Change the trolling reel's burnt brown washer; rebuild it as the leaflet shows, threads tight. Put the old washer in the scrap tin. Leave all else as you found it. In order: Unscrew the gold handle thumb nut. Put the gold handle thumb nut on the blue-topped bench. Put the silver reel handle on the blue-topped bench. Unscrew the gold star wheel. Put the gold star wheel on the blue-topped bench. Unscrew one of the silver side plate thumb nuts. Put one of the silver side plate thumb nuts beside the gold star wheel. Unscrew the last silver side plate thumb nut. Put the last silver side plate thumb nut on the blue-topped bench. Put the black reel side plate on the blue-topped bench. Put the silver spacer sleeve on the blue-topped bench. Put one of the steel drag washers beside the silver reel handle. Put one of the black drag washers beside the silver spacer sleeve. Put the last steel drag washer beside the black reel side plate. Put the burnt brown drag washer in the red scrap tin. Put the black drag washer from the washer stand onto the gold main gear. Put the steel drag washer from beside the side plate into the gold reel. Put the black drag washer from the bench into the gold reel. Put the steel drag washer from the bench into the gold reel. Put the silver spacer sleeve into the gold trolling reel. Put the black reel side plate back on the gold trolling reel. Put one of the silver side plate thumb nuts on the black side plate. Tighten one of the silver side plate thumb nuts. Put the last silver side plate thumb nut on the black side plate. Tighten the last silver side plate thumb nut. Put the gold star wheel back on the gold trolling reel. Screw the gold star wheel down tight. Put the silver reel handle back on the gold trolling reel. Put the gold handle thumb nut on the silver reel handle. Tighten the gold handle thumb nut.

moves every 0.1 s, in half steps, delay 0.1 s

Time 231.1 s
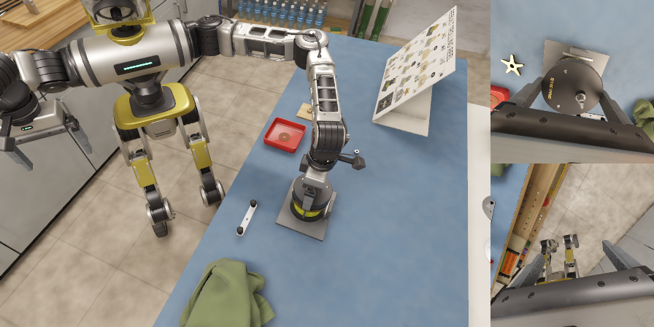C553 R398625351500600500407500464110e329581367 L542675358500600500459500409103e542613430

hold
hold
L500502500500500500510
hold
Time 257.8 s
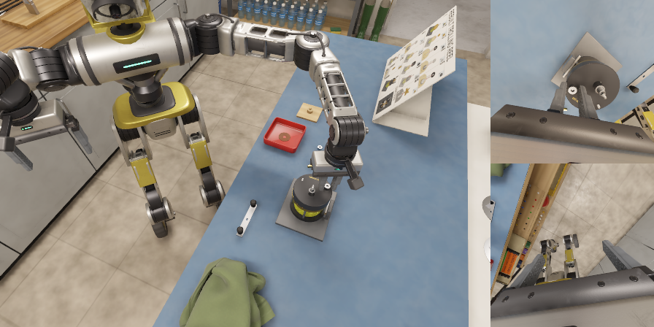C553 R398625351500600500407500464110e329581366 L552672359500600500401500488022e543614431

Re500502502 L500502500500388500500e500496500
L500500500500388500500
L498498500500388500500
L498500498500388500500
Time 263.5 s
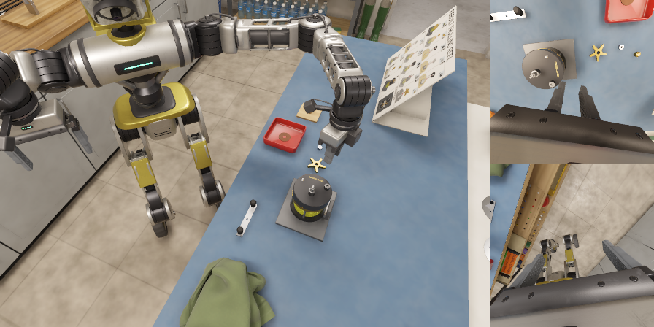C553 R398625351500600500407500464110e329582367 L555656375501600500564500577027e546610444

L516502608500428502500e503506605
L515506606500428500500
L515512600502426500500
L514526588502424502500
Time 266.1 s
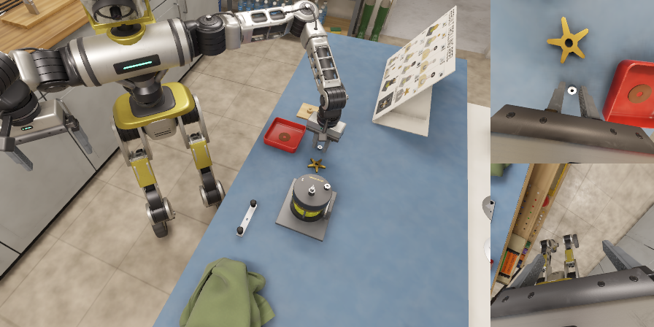C553 R398625351500600500407500464110e329581367 L561698416500600500417500555027e544618481

L500500500500500500483
hold
hold
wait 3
L500480500500490500500
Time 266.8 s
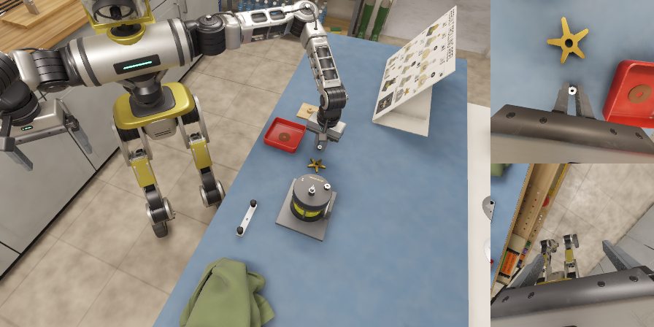C553 R398625351500600500407500464110e329581367 L561698416500600500417500555014e544618481

L500456500500478500500
L500438500500458500500
L500428500500438500500
L500424500500430500500
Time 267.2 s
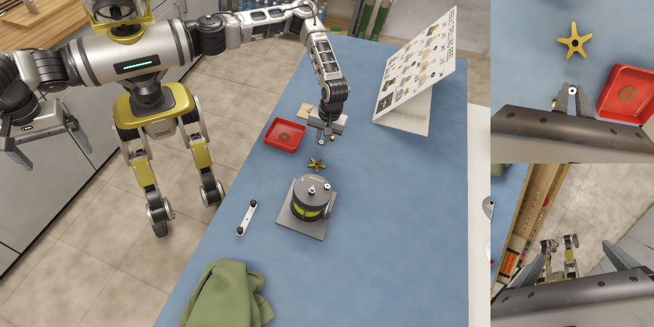C553 R398625351500600500407500464110e329581367 L561690416500600500408500539014e543618484

L498426498500428500500
L497432492502428500500
L493438485502428502500
L490446479500428502500
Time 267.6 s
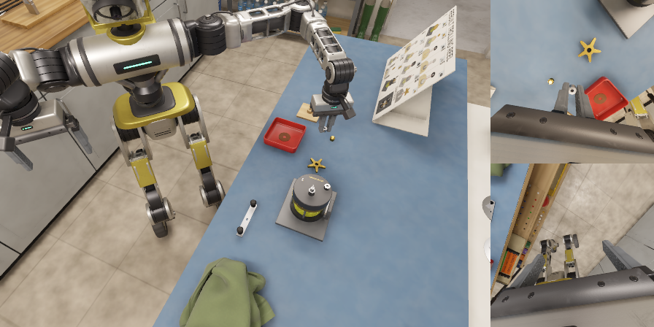C553 R398625351500600500407500464110e329581367 L560673415500600500401500485014e542617485

L486452473500428500500
L483462464500428500500
L480470458500428500500
L476478452500428500500e510488455
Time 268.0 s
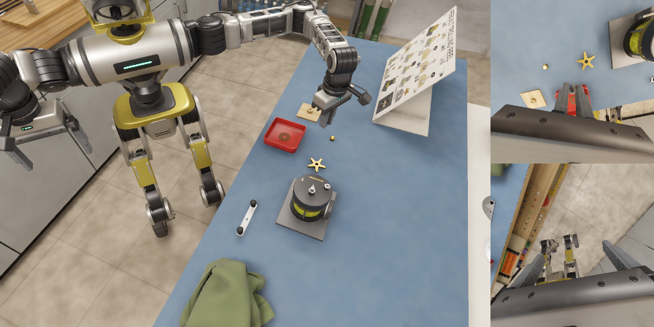C553 R398625351500600500407500464110e329581367 L557662409500600500424500435014e544616480

Re498496502 L473484443500428500500e511482449
L470492437500426500500
L468496433498426500500
L466502431500428500500
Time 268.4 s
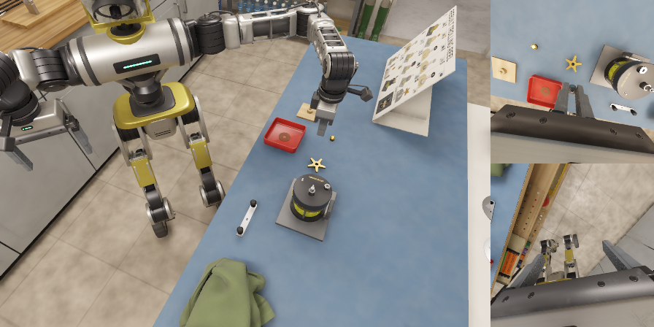C553 R398625351500600500407500464110e329581367 L551659397500600500470500405014e547613468

L466500429500428500500
L466500431498428500500
L466500431498428500500
L468500433500428500500e490486431
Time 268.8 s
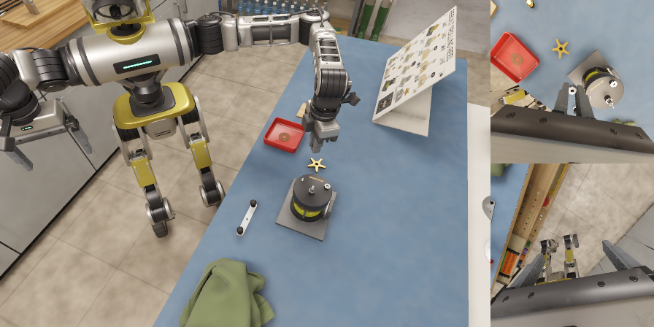C553 R398625351500600500407500464110e329581367 L544659381500600500525500403014e547611453

L470500437500434500500
L476498452498450500500
L485500469498466500500
L493500485
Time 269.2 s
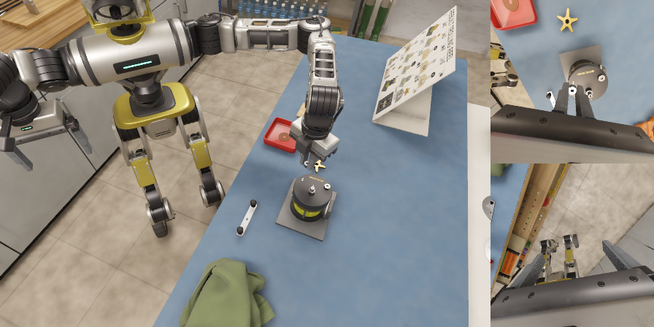C553 R398625350500600500407500464110e329581367 L537659368500600500567500425014e545609439

L496500496500496500500
L500500500
hold
hold
hold
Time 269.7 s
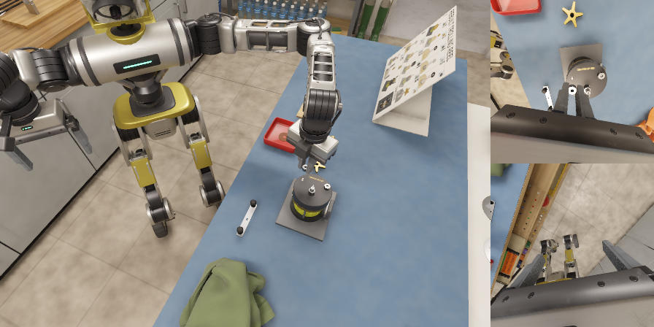C553 R398625351500600500407500464110e329581367 L536659366500600500572500431014e544609437

hold
L500520500
L500538500
L502544502
L502540502
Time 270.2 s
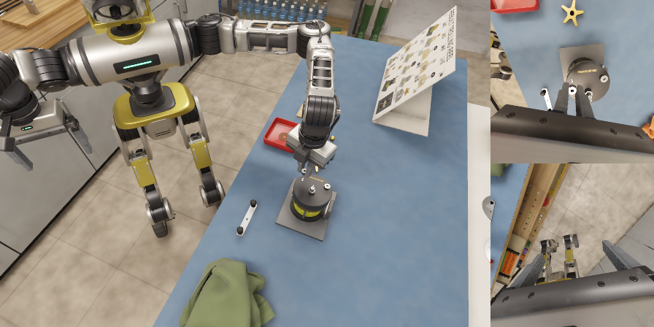C553 R398625351500600500407500464110e329581367 L536664366500600500572500431014e545610437

L500528502
L500516500
L500514500
L500512500
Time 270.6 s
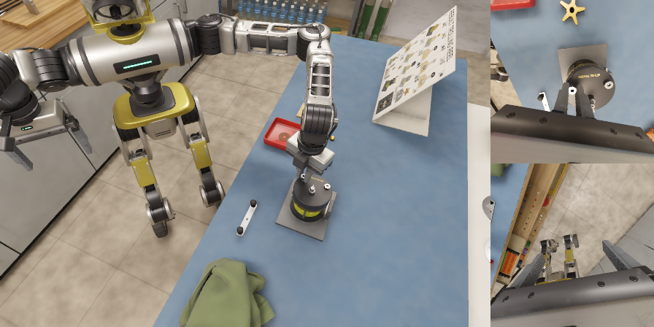C553 R398625351500600500407500464110e329581367 L536670366500600500572500431014e545613438

hold
L500502498
hold
hold
L500502500500546500500
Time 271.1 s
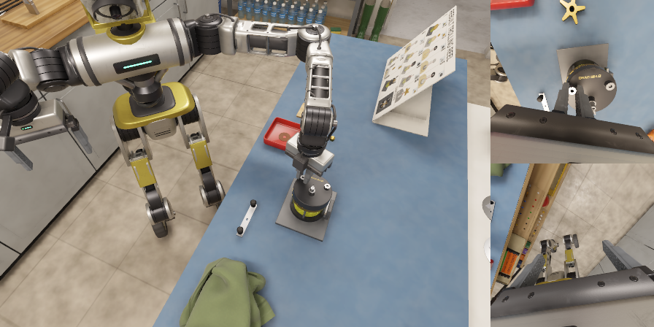C553 R398625351500600500407500464110e329581367 L536671366500600500572500430013e545613438

L500502500500592500500e500494502
L500502500500608500500
L500502500500608500500
L500502500500608500500
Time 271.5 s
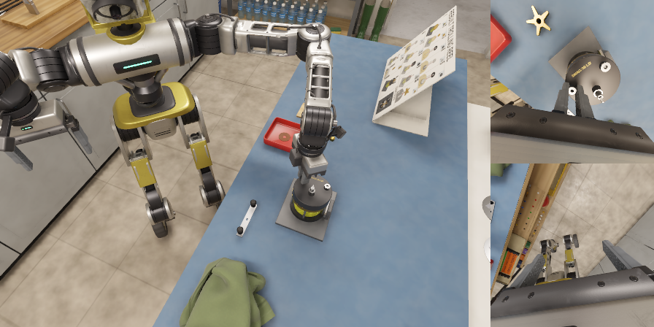C553 R398625351500600500407500464110e329581367 L537671366500600500514500401013e545613438

L500502500500610500500
L500502500500610500500e500500500
Re500504496 L500502500500608500500
L500502500500608500500
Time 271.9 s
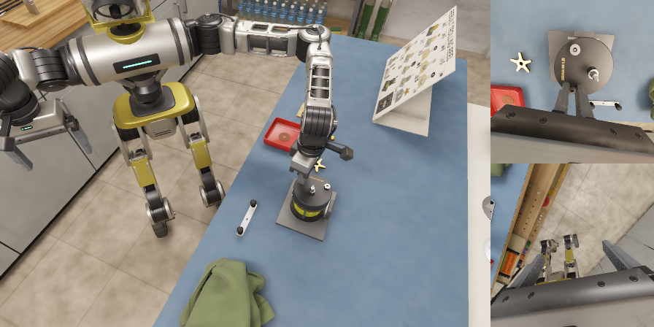C553 R398625351500600500407500464110e329580367 L536671366500600500436500423013e545614438

L500502500500610500500e500498502
L500502500500610500500
L502502500500610498500
L502502500500608498500
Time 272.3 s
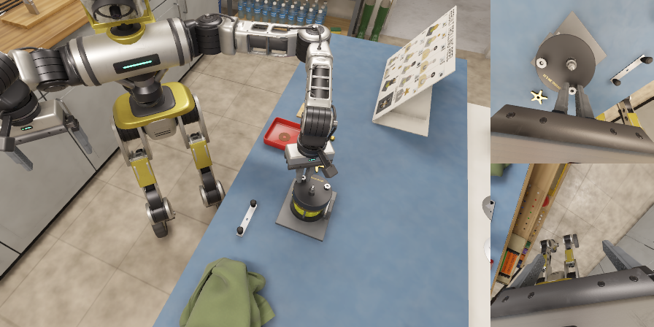C553 R398625351500600500407500464110e329581366 L536671366500600500400500496013e545614438

L502502500500608500500e500496502
L502502500500610500500
L502502500500610498500
L502502500500608498500
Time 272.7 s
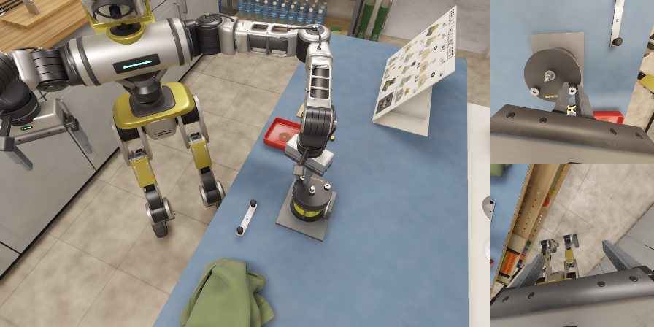C553 R398625351500600500407500464110e329581366 L536671366500600500439500579013e545614437

L502502500500608500500
L502502500500608500500e500498502
L502502500500610500500
L502502500500610500500
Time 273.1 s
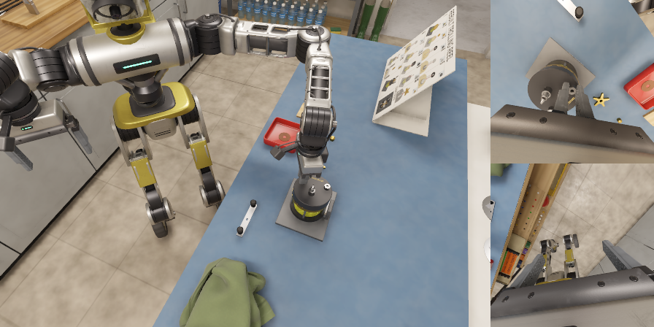C553 R398625351500600500407500464110e329581366 L536671366500600500507500600013e545614437

L502502500498608500500e500496500
L502502500498608500500
L502502498498610500500
L502502498500610500500
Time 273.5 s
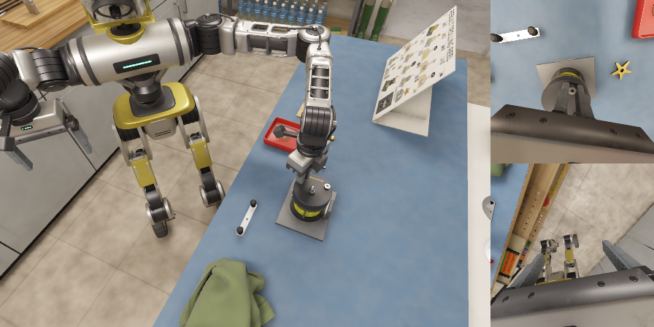C553 R398625351500600500407500464110e329581366 L536671366500600500585500553013e545614438

L502502498500600500500
L502498498498562500500
L502496498498522500500
hold
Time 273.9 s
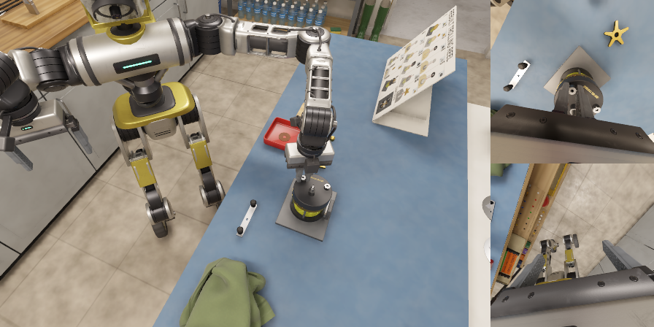C553 R398625351500600500407500464110e329581366 L536671366500600500600500507013e545615438

hold
L500496498500498500510
L500496498500498500509
hold
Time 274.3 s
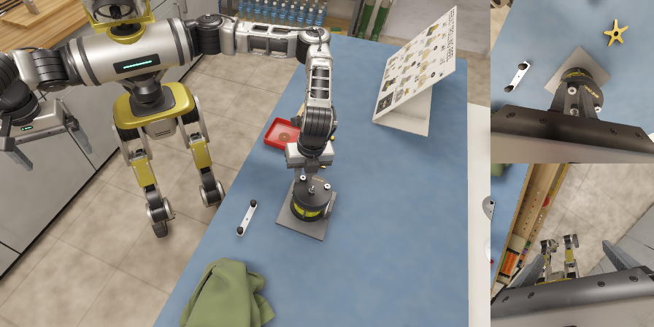C553 R398625351500600500407500464110e329581366 L536671366500600500600500507023e545615437

hold
L500500500500492500500
L500500500500454500500e500494502
L500500500500412500500
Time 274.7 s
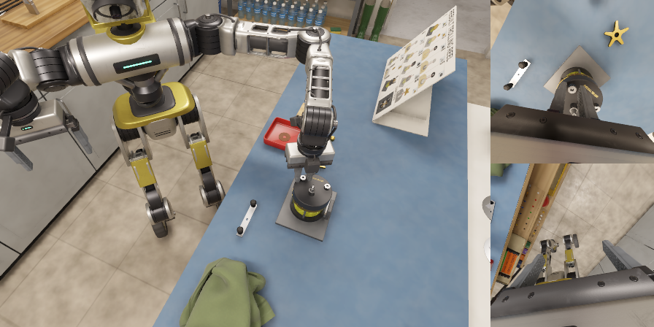C553 R398625351500600500407500464110e329581366 L536671366500600500599500514022e545615437

L500500500500394500500
L500502500500390500500e500496502
L500500500500390498500
L500498500500390500500
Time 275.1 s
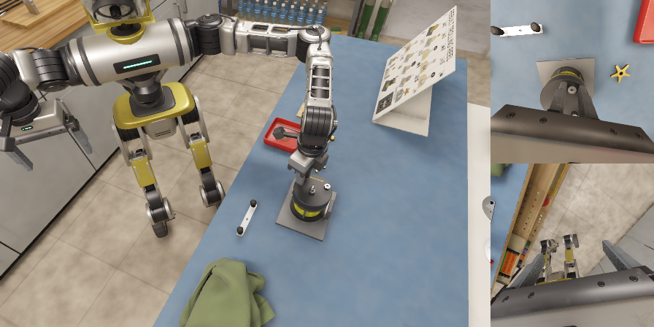C553 R398625351500600500407500464110e329581366 L536671366500600500558500581022e545614438

L500502500500390500500
L500502500500390500500e500498500
L500500498500390500500
L500500500500390500500
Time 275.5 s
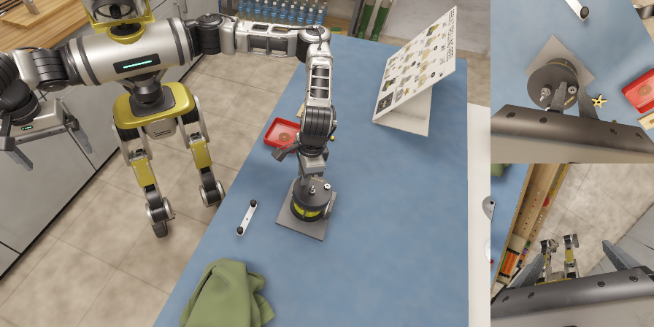C553 R398625351500600500407500464110e329581366 L536671366500600500478500598022e545614438

L500502500500390500500e500498502
L500500500500390500500
L500500500500390500500
L500500500500390500500e500498502
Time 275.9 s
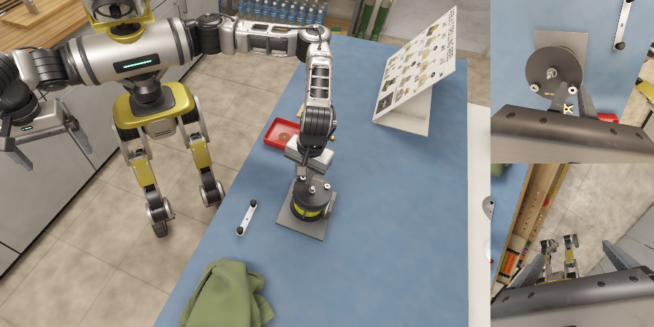C553 R398625351500600500407500464110e329581366 L536671366500600500412500548022e545614438

L502500500500390502500
L500500500500390502500
L500502500500390500500e500496502
L500500500500390500500
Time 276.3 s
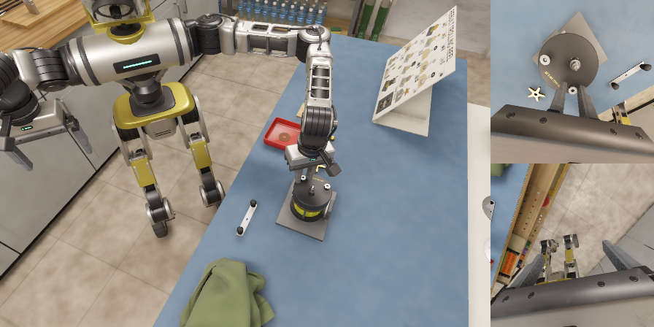C553 R398625351500600500407500464110e329581366 L537671366500600500406500466022e545614438

L500500500500390500500
L500502502500390500500
L500502500500390500500e500496502
L500500500500390500500
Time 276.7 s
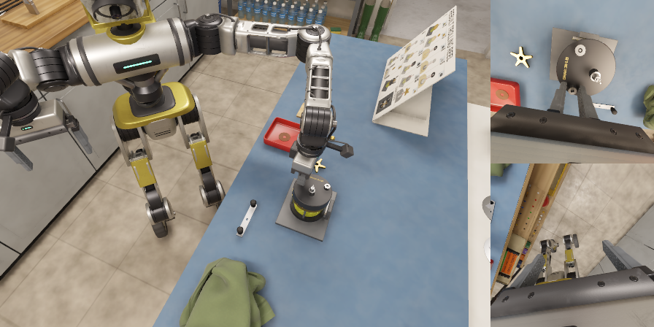C553 R398625351500600500407500464110e329581366 L537671366500600500473500404022e545613438

L500500500500390500500
L500500500500390502500e500494502
L500500500500390502500
L500500500500398500500
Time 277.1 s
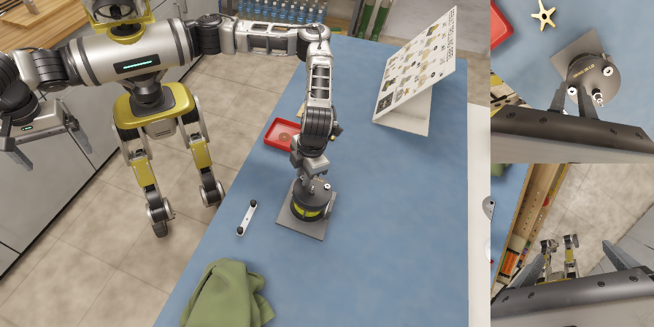C553 R398625351500600500407500464110e329581366 L537671366500600500545500411022e545613438

L500500500500436500500
L500500500
hold
hold
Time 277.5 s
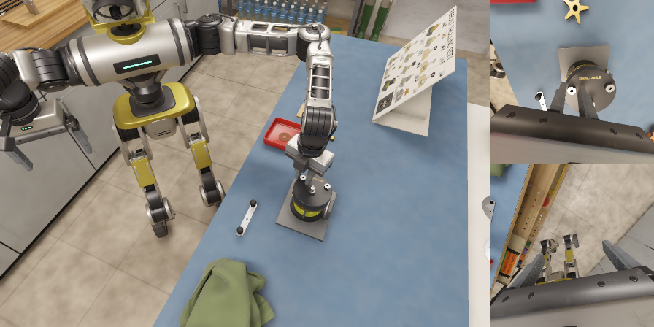C553 R398625351500600500407500464110e329581366 L536671366500600500575500434022e545613438

L500500500500500500486
hold
hold
hold
L500500500500508498500
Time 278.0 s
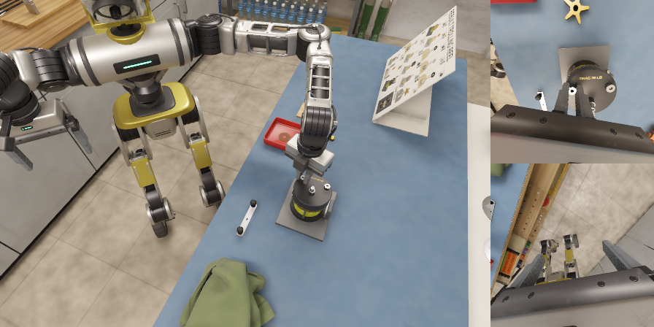C553 R398625351500600500407500464110e329581366 L536671366499600500575500434013e545613438

L500500500500548498500
L502500500500588500500
L502500500500606500500e500498500
L502500500500610500500
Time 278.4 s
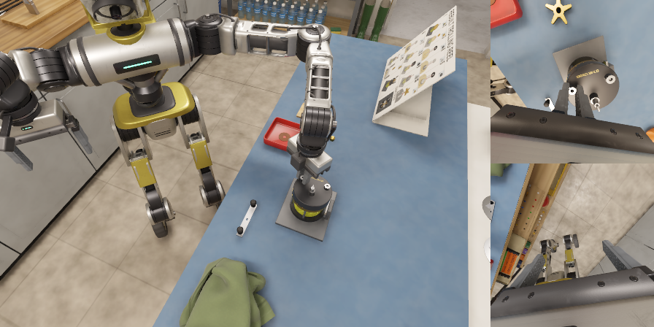C553 R398625351500600500407500464110e329581366 L536671366500600500548500412013e545614438

L502500500500610500500
L502500500500610500500
L502500500500610500500e500496502
L502500500500610500500
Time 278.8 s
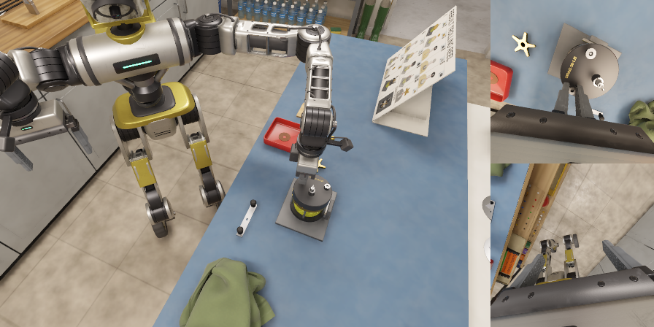C553 R398625351500600500407500464110e329581366 L536671366500600500466500406013e545614438

L502500500500610500500
L502500500500610500500
L502500500500610500500e500496502
L502500500500610500500
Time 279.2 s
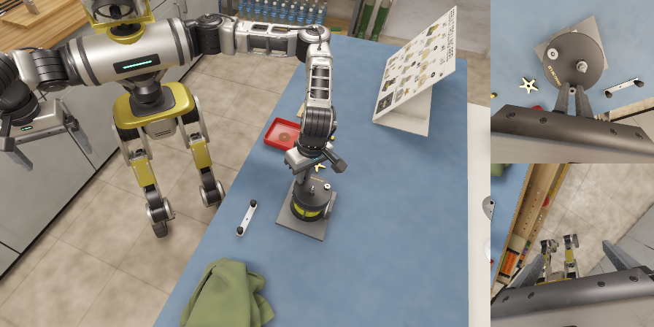C553 R398625351500600500407500464110e329581366 L536671366500600500407500463013e545614437

L502500500500610500500
L502500500500610500500
L502500500500610500500
L502500500500610500500e500498502
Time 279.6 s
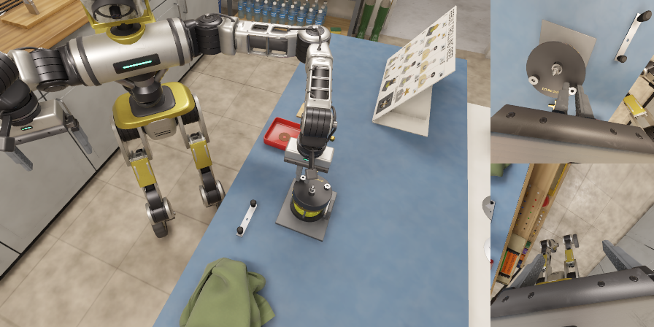C553 R398625351500600500407500464110e329581366 L536671366500600500411500545013e545614437

L502500500498608500500
L502500500498610500500
L502500500500610500500e500498502
L502500500500610498500
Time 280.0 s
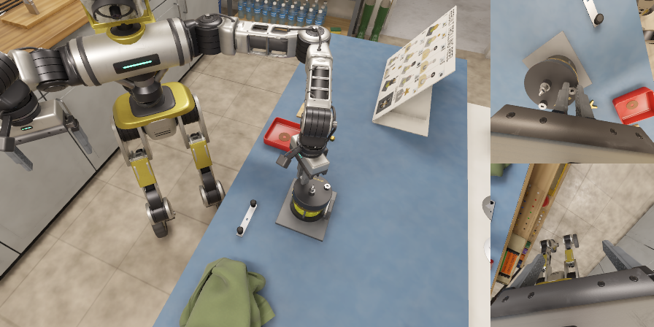C553 R398625351500600500407500464110e329581366 L536671366500600500474500597013e545615438

L502500500500610500500
L502500500500610500500e500496502
L502500500498610500500
L502500500498610500500
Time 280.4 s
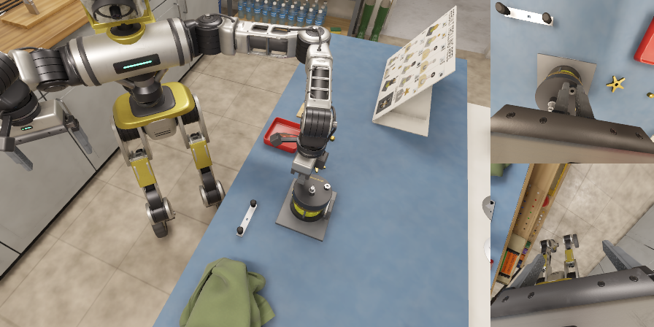C553 R398625351500600500407500464110e329581366 L536671366500600500555500583013e545614437

L502500500500610500500
L502500500500602500500
L502500500500562500500
L502500500500522500500
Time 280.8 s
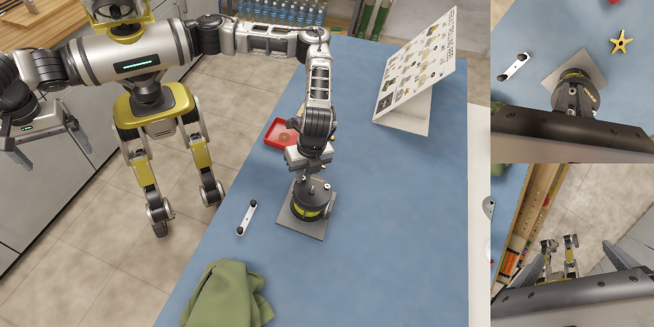C553 R398625351500600500407500464110e329581366 L536671366500600500599500516013e545615437

hold
hold
L500500500500498500510
L500500500500498500509
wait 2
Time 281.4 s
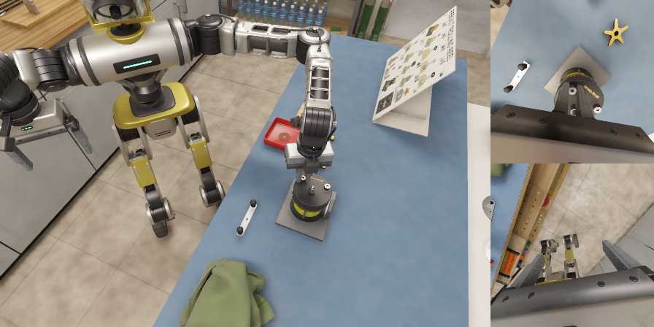C553 R398625351500600500407500464110e329581366 L536671366500600500600500507013e545615437

hold
hold
L500500500500492500500e500494502
L500500500500452500500e500494500
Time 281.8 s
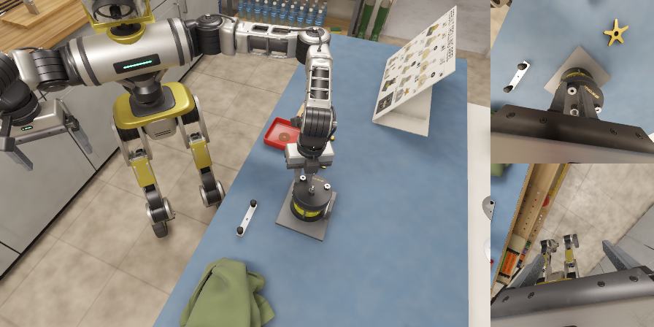C553 R398625351500600500407500464110e329581366 L536671366500600500600500508022e545615437

L500500500500410500500
L500500498500392500500
L500500500500390500500e500496502
L500500500500390500500
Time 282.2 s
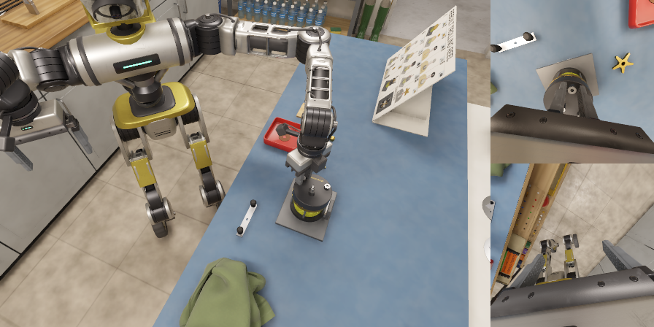C553 R398625351500600500407500464110e329581366 L536671366500600500573500568022e545615437

L500500500500388500500
L500500500500388500500
L500500500500388500500e500496500
L500500500500388500500
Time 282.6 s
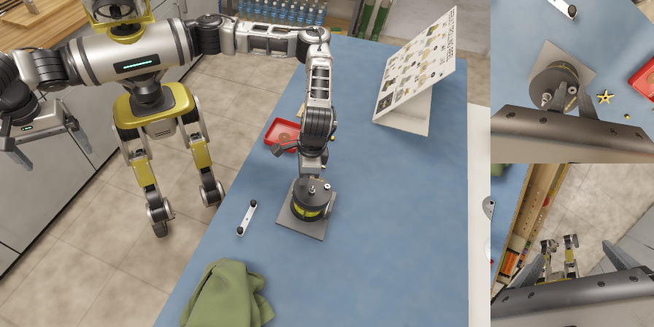C553 R398625351500600500407500464110e329581366 L536671366500600500497500600022e545615438

L500500498500388500500
L500502500502388500500e498496498
L500500500502390500500
L500498500500390500500
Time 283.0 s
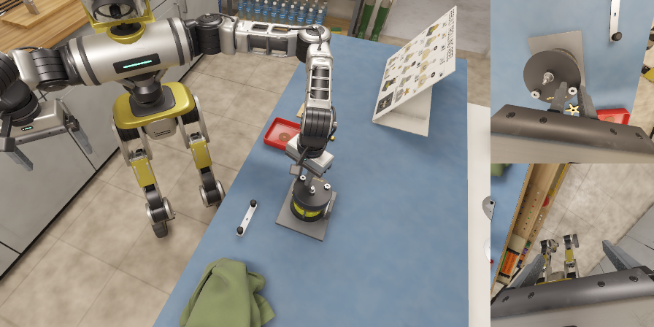C553 R398625351500600500407500464110e328581366 L536672366500600500422500563022e545614437

L500500500500388500500
L500502500500388500500e500496502
L500500500500388500500
L500498500500388500500
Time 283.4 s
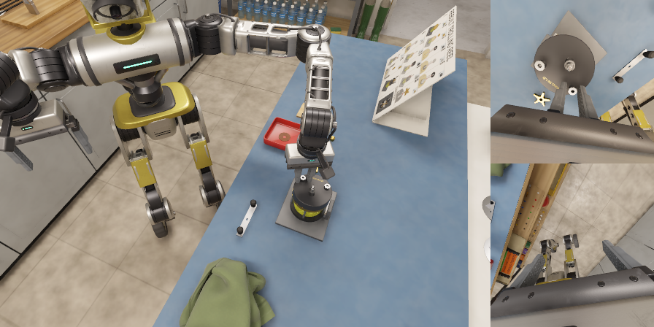C553 R398625351500600500407500464110e329581366 L537672366500600500402500483022e545614437

L500500500500388500500
L500502502500390500500e500498500
L500500502500390500500
L500498500500388500500
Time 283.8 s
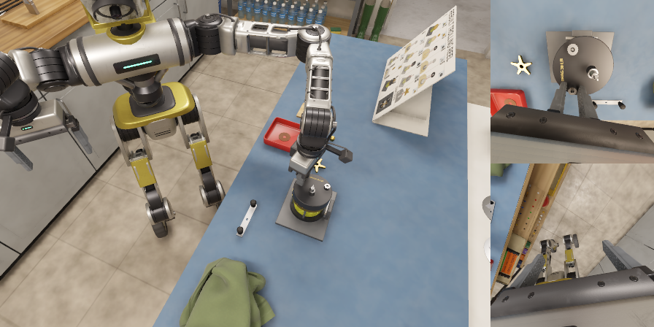C553 R398625351500600500407500464110e329581366 L536672366500600500448500414022e545614437

L500500500500396500500e500494502
L500502500500436500500
L500500500500478500500
hold
